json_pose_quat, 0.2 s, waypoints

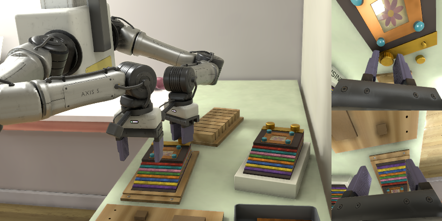R 328 -373 144, 0 0 -100, -100 0 0, 70. L 361 -85 73, 0 0 -100, -82 57 0, 31. Base. Camera 610 -1207 524, -24 92 -30, 97 23 -6
{"right": {"position": [0.328, -0.373, 0.144], "rotation": [0.001, -0.708, 0.706, 0.001], "gripper": 0.070}, "left": {"position": [0.361, -0.085, 0.073], "rotation": [0.002, 0.463, -0.886, 0.000], "gripper": 0.031}, "base": [0.000, 0.000, 0.000]}

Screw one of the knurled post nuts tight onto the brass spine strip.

{"right": {"position": [0.327, -0.374, 0.145]}, "left": {"rotation": [0.002, 0.557, -0.831, 0.000], "gripper": 0.000}}
